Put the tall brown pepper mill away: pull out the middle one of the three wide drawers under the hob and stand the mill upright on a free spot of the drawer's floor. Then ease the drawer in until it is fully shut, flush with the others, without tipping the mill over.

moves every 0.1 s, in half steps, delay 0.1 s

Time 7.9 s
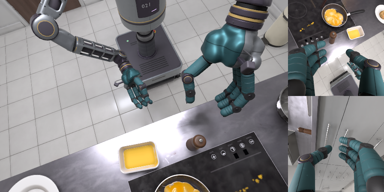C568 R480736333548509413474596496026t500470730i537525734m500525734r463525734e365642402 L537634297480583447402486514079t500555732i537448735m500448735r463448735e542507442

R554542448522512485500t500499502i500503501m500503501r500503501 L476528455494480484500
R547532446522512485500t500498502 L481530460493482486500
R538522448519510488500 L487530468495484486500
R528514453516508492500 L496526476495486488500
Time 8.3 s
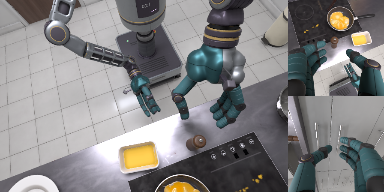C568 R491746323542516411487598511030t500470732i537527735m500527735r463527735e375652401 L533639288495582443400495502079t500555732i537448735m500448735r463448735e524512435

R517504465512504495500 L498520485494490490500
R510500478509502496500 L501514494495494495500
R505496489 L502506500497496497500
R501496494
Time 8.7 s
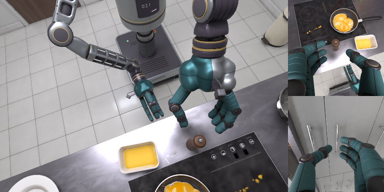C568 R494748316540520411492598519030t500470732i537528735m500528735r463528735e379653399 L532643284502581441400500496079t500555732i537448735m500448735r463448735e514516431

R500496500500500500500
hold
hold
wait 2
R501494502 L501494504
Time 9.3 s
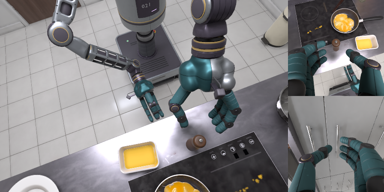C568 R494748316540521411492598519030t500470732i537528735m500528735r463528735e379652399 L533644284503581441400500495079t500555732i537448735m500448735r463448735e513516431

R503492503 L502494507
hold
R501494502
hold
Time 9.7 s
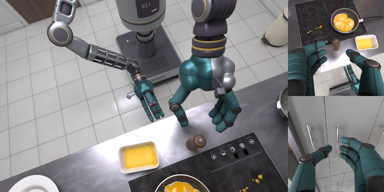C568 R495747316540521411492598519030t500470732i537528735m500528735r463528735e379652399 L533643285503581441400500495079t500555732i537448735m500448735r463448735e513516431

hold
R504500491t500501500i500499500m500499500r500499500 L502508492t500499500i500502500m500502500r500502500
R510504478 L502524482t500495500i500505500m500505500r500505500
R518510461 L503546470
R522514454 L503558462t500495500i500505500m500505500r500505500
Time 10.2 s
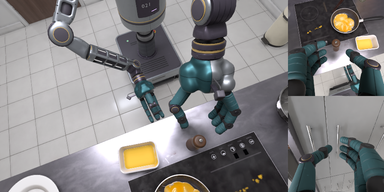C568 R495748314540520411492598519028t500470732i537527735m500527735r463527735e381653398 L533646283503581441400500495077t500554732i537449735m500449735r463449735e513518429

R523514450 L504560460t500495500i500504500m500504500r500504500
R522510454 L503554464t500493498i500504499m500504499r500504499
R517508463 L503542472t500498500i500502500m500502500r500501500
R513506474 L501530478t500495500i500503500m500503500r500503500
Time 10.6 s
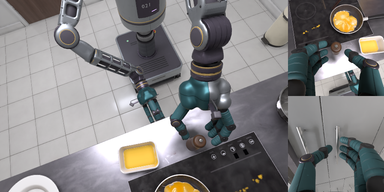C568 R500752304540520411492598518028t500471732i537527735m500527735r463527735e388654396 L533658274503582442400500495065t500548731i537455734m500455734r463455734e514531421

R508502484 L501518486t500501501i500500501m500500501r500500501
R505498489 L500510492i500499500m500499500
Lr500499500
hold
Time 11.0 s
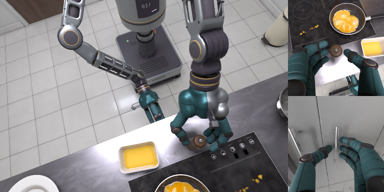C568 R502753299540520411492598519028t500471732i537527735m500527735r463527735e391655395 L533664270503581442400500495062t500546732i537456735m500456735r463456735e514537417

hold
Rt500503500i500497500m500497500r500497500 Lt500497500i500503500m500503500r500503500
Rt500505500i500495500m500495500r500495500 Lt500492500i500508500m500508500r500509500
Rt500505500i500495500m500495500r500495500 Lt500488500i500512500m500512500r500512500
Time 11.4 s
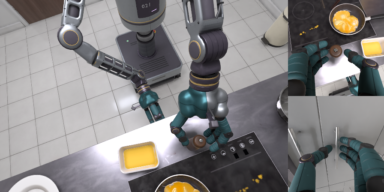C568 R502753299540521411492598519027t500471732i537526735m500526735r463526735e391655395 L533664270503581441400500495063t500547732i537455734m500455734r463456735e514537417

Rt500505500i500495500m500495500r500495500 Lt500488500i500512500m500512500r500512500
Rt500505500i500495500m500495500r500495500 Lt500499500i500501500m500501500r500501500
Rt500505500i500495500m500495500r500495500 Lt500495498i500501499m500502499r500502499
Rt500505500i500495500m500495500r500495500 Lt500485494i500505497m500508497r500506497
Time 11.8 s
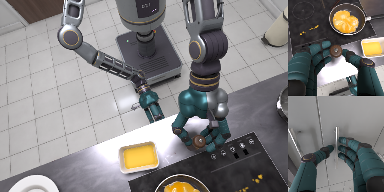C568 R502753299540521411492598519014t500477732i537520735m500520735r463520735e391655395 L533664270503581441400500495042t500536732i537467734m500465735r463468735e514537417

Rt500505500i500495500m500495500r500495500 L501496502t500474490i500512496m500514496r500513496
Rt500505500i500495500m500495500r500495500 Lt500476491i500511497m500515496
Rt500505500i500495500m500495500r500499500 Lt500478492i500509498m500521494r500509498
Rt500505500i500495500m500495500r500500499 Lt500480493i500510498m500524493r500506499
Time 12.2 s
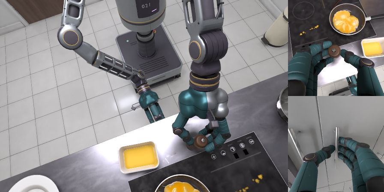C568 R502753299540521411492598519002t500484732i537513735m500514735r463515735e391655395 L533664270503581441400500495038t500529729i537472732m500462735r463477731e514537417

Rt500502499i500499499m500498499r500496499
Rt500511494i500495497m500493496r500491497 Lm500524493r500506498
Rt500521489i500490495m500488494r500486495 Lt500479492
Rt500525487i500487494m500486493r500484493
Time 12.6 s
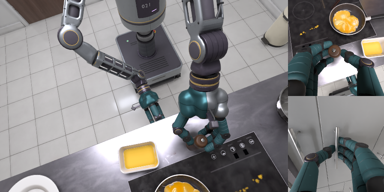C568 R502753299540521411492598519000t500487731i537511734m500512735r463514735e391655395 L533664270503581441400500495038t500530730i537474732m500463735r463478732e514537417

Rt500523488
R498496510i500488495m500486494r500485494 L501490504
R496496517 L501480504
R490496532 L500458506
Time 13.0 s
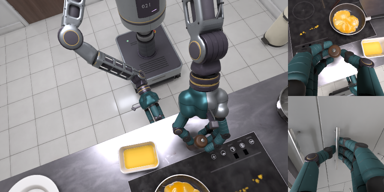C568 R502753298540520411492598519000t500491729i537508733m500510733r463512734e392655394 L533664270503581441400500495038t500530730i537474732m500463735r463478731e514536417

R483496551 L499430512
R475496576 L489422534t500478492i500509497m500525493r500504499
R467496599 L476438570500502500500
R462496612e448514534 L467466599502504500500
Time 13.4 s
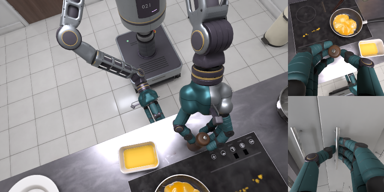C568 R500753304540521411491598519000t500490729i537508733m500510734r463511734e388655396 L533654272502581441400500495038t500529730i537475732m500463735r463480731e513529422

R462496612e449518539 L464486611502504500500
R462498612 L464496611502504500500
R462498612 L464500611t500480493r500502499
R461498614 L462498610504504501500
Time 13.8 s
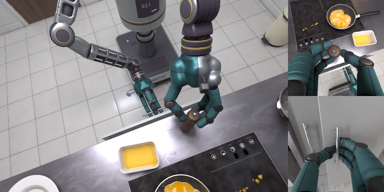C568 R492753325540521411491598519000t500492728i537507733m500509733r463510734e378656402 L525650293501580440400500498038t500529730i537475732m500463735r463481731e514512434

R461498616 L460498612506504501500
R461498616 L464502611506504500500
R461496616 L462512610506504501500t500481493i500507497r500501500
R461498616 L466532603504504501500t500481494i500507498m500524493
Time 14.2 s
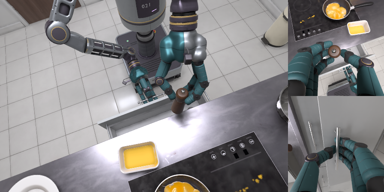C568 R484753346540521411491598519000t500493728i537506732m500508733r463509734e369658409 L517650314500580439400500500038t500529730i537475732m500463735r463481731e516501446

R463498614 L471556592504504501500t500482494
R463498614 L478580571504504501500
R463498614 L486598546504504501500t500483494m500523493r500500501
R464498613 L494604525504504501500
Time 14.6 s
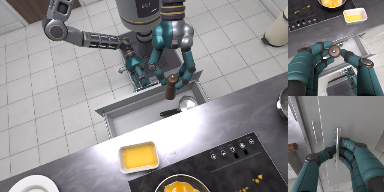C568 R476753367540521411491598519000t500495727i537505732m500507732r463509733e363661418 L511660332499580440400501503038t500530730i537475732m500463735r463481731e522499448

R466498605 L499602512503506503500t500484495i500506498r500499501
R471496592t500518491r500488495 L500586506t500485495i500505498m500522493
R477496577 L505568503501504502500r500498500
R484496558m500481492 L501548504t500486495m500521494
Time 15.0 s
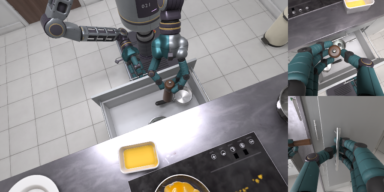C568 R469753387540521411491598519000t500494727i537504732m500515736r463508733e357665426 L510681335498581441400501505038t500530731i537475732m500463735r463481732e530511435

R490496539 L501530502t500487496i500504499
R496496524 L501514502m500520494r500501500
hold
L501496502
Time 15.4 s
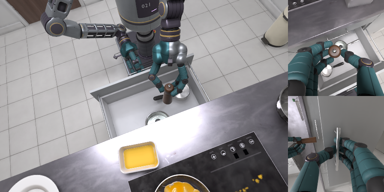C568 R466753395540521411491598519000t500494728i537504732m500515736r463508733e356666430 L510689335497581441400501506039t500530731i537475733m500463735r463479732e533517430

Lt500485495i500505498m500522494r500501500
hold
L503498503t500486496m500521494
L511502505t500487496
L521508505i500504499
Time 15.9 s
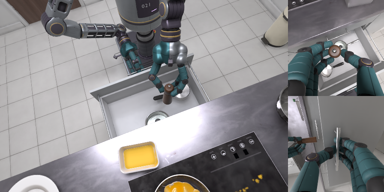C568 R466753395540520411491598519000t500494728i537504732m500515736r463508733e356666431 L510689335497581441400500506039t500531731i537476732m500464735r463480731e533517430

L542520506500498502500t500487496m500520494r500499500
L560532507500496502500t500488496i500503499
L576548509500494500500m500519495
Ri500493497 L581560508500494500500t500488497
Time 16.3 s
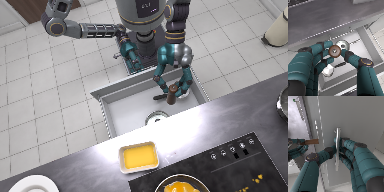C568 R466753395540520411491598519000t500494728i537504732m500515736r463508733e356666430 L517693336497581442400500505039t500531731i537476733m500464735r463480731e540521429

L572574508498494501500
L564582510498494501500r500499501
L547590510498494501500
L533594506500494500500t500490497i500502500m500516496e524592461
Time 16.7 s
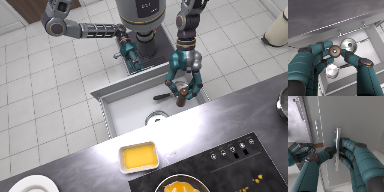C568 R466753395540521411491598519000t500494728i537504732m500515736r463508733e356666430 L531708337500581441400500501039t500531732i537476733m500464735r463479732e553534423

L517602506500494500500t500491497i500501499m500515496r500499500e507598456
L509602504498492500500t500492497m500514496
L503602505498492500500i500501499r500498500
L501602504498494500500t500493498m500516496
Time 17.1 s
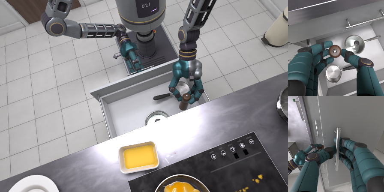C568 R466753395540521411491598519000t500494728i537504732m500515736r463508733e356666431 L536729337502581442400500496039t500531732i537475732m500464735r463478732e556552416

L499598504500496500500t500491497m500517495r500500501
L499590504500496500500t500489497i500502500m500518495r500501500
L501576504
L500566506i500502499m500517495e493574488
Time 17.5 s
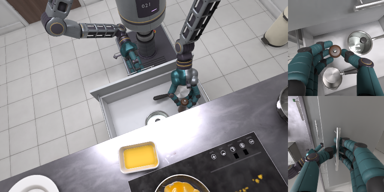C568 R466753395540521411491598519000t500494728i537504732m500515736r463508733e356666431 L536749337504581442400500493039t500532732i537475733m500464735r463477733e556572410

L501552504t500490497
L499540504t500491497i500501499m500516495
L501524502
L499512504r500499500
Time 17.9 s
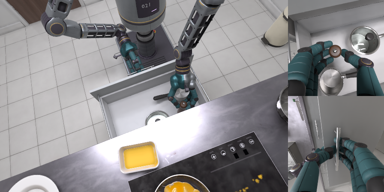C568 R466753395540521411491598519000t500494728i537504732m500515736r463508733e356666431 L536762337505581442400500492039t500532732i537475732m500464735r463478733e556584409

L501502502
hold
hold
Lt500489497i500502500m500517495r500501500
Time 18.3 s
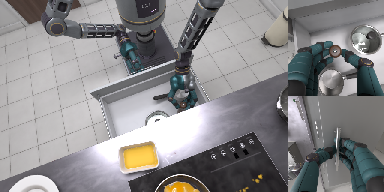C568 R466753395540520411491598518000t500494728i537504732m500515736r463508733e356666431 L536764337504581442400500492039t500532732i537475732m500464735r463477733e556586409

hold
hold
Lt500490497i500502499
L500494500i500501499m500516495
Lt500491497r500499500
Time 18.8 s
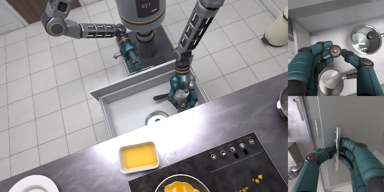C568 R466753395540520411491598518000t500494728i537504732m500515736r463508733e356666431 L536764337504581442400500492039t500532732i537476733m500464735r463478733e556586409

hold
L500496502
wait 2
L501498502t500489497r500501500
L501502502
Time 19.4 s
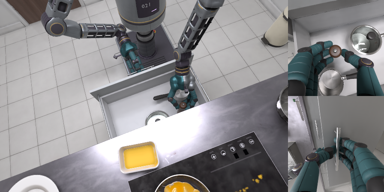C568 R466753395540520411491598518000t500494728i537504732m500515736r463508733e356666431 L536764337504581442400500492039t500532732i537476732m500465735r463477733e555586408

L501506502
L499508504
L499508504
L501508504
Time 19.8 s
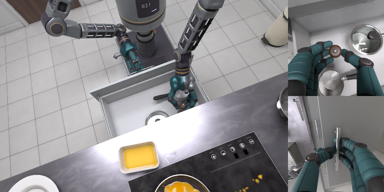C568 R466753395540520411491598519000t500494728i537504732m500515736r463508733e356666431 L536766337504581442400500492039t500532732i537475732m500465735r463478733e555588408

L501508502t500491497
L501508502
L501506502
L501506502
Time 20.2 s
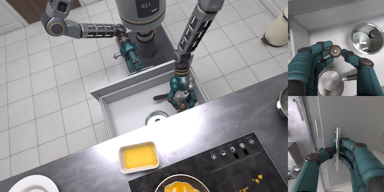C568 R466753395540520411491598519000t500494728i537504732m500515736r463508733e356666431 L536768337504581442400500492039t500532732i537475732m500465735r463478733e556591408

L501508502
L500508502
R501496502500500500500 L501494504
Rr500488494
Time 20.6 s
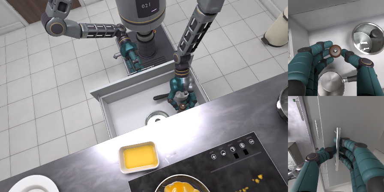C568 R466753395540520411491598518000t500494728i537504732m500515736r463508733e356666431 L536770336505581441400500492039t500532732i537475732m500465735r463478733e556593408

hold
hold
Ri500494498
Rr500489495
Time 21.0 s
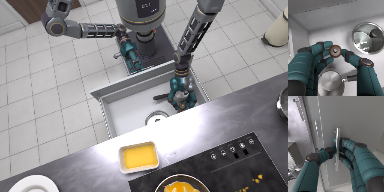C568 R466753395539521410491598519000t500495728i537504731m500515736r463507733e356667431 L536770337504581442400500492039t500533732i537475732m500465735r463478733e556592408

L500496502t500492498m500513497
Lt500497499m500505499
Lt500501500i500499500m500499500
L501496502t500501500r500498500
Lt500502500i500498500m500498500r500497500
Lt500502500i500497500m500498500r500496500
Lt500505499i500493500m500495499r500493500
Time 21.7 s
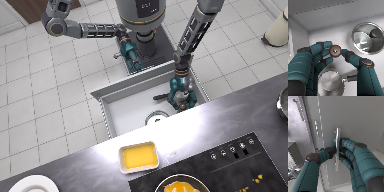C568 R466753395539521410491598519000t500495728i537504731m500515736r463507733e356667431 L536770337505581442400500492044t500535732i537474733m500462735r463476733e556592408

Lt500509499i500488501m500492499r500486501
Lt500508500i500489502m500495500r500486502
Li500492501m500499500
Lm500502500r500495501
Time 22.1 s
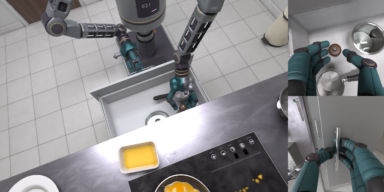C568 R466753395539521410491598519000t500495728i537504731m500515736r463507733e356667431 L536770337504581442400500492058t500543732i537462734m500456735r463462734e556592408

L500486506t500507500i500492500m500496500r500492500
L500470515t500509500i500491500m500494500r500491500
L500442525
L498418534t500504500
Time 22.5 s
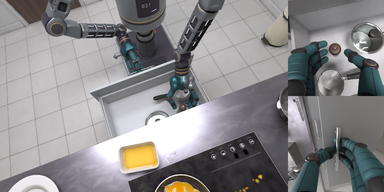C568 R466753395539521410491598519000t500495728i537504731m500515736r463507733e356667431 L536766339505581442400500492069t500550732i537453734m500452735r463453734e556590409

L497402536
L497398536e500402515
L497398530
L498396524
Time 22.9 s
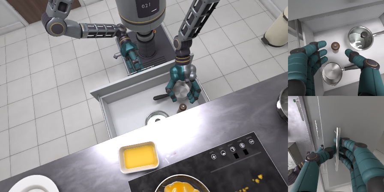C568 R466753395539520410491598518000t500495728i537504731m500515736r463507733e356667431 L535748346504581441400500492072t500552732i537451734m500451735r463451734e558573411

L499396520
L499394520
L497396522
L497396520e487402536
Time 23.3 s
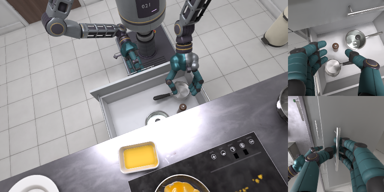C568 R466753395539520410491598518000t500495728i537504731m500515736r463507733e356667431 L535727350505581441400500492072t500552732i537451734m500451735r463451734e559553417

L497404520e484410537
L498414516
L499438514
L500458508
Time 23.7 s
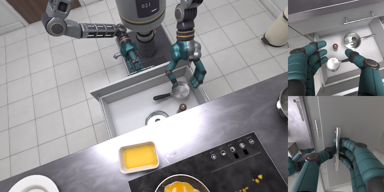C568 R466753395539520410491598518000t500495728i537504731m500515736r463507733e356667431 L534708354504581441400500492072t500552732i537451734m500451735r463451734e557531426

L501478502
hold
hold
hold
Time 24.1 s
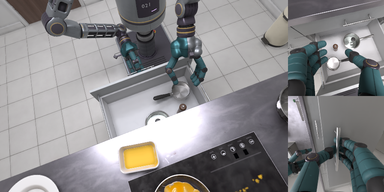C568 R466753395539521410491598519000t500495728i537504731m500515736r463507733e356667431 L534706354504581442400500492072t500552732i537451734m500451735r463451734e556529428

hold
R503496497
R505496489
R510496476
R516496459 L501498502
R523496440
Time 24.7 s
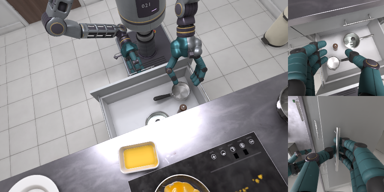C568 R467753393539521410491598519000t500495728i537504731m500515736r463506732e356667430 L534706355505581442400500492072t500552732i537451734m500451735r463451734e556529427

R527494426
R532494415
R533494409
R533494407
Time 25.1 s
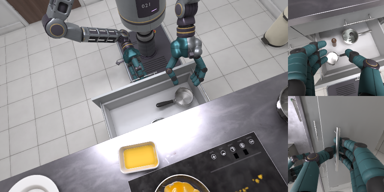C568 R472753379539521410491598519000t500495728i537504731m500515736r463506732e359665425 L534706354505581442400500492072t500552732i537451734m500451735r463451734e556529427

R533494409
R533494409
R531494409
R531494409
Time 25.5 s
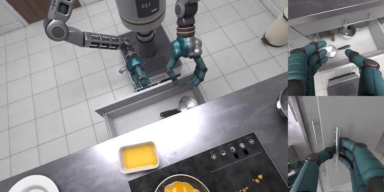C568 R479753362539521410492598519000t500495728i537503731m500515736r463506732e364663418 L534706354505581442400500492072t500552732i537451734m500451735r463451734e556529427

R531494409
R531494409
R531494409
R531494409
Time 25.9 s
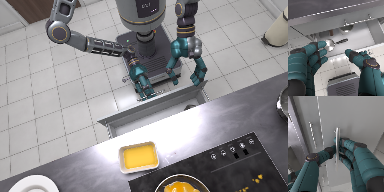C568 R485753345539520410492598519000t500495728i537503731m500515736r463506732e370660411 L534706355505581442400500492072t500552732i537451734m500451735r463451734e556529427

R531494411
R530494415
R526494420
R525494426
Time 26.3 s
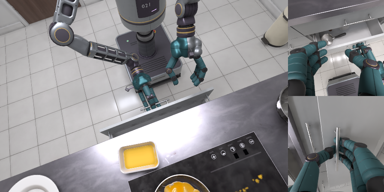C568 R491753329539520410492598519000t500495728i537503731m500515736r463506732e376658404 L534706354505581442400500492072t500552732i537451734m500451735r463451734e556529427

R524494430
R521494433
R520494437
R518494443
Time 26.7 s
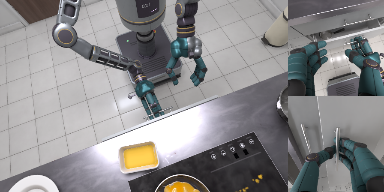C568 R496753316539520410492598519000t500494728i537503731m500515736r463506732e382657400 L534706355505581442400500492072t500552732i537451734m500451735r463451734e556529427

R517494447
R515494450
R514494454
R513494458
